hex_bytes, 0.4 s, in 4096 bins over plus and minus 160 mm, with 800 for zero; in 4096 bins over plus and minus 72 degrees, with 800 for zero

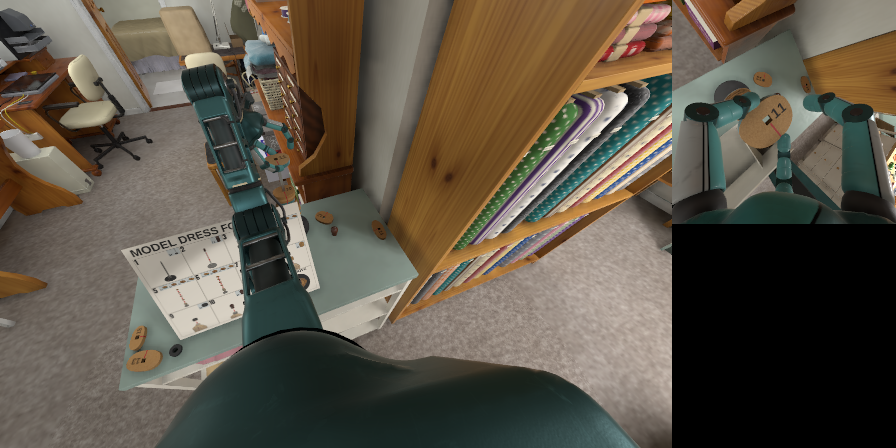R -155 373 535, 53 81 26, 73 -28 -62, 61, tips 0 -41 152, 30 17 151, -35 20 152. Base. Head -24 52. Camera 1492, 0 79 61, 100 0 0

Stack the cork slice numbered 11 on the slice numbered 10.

7B27D888B800800800B06800800800800800800800800800800800800800800
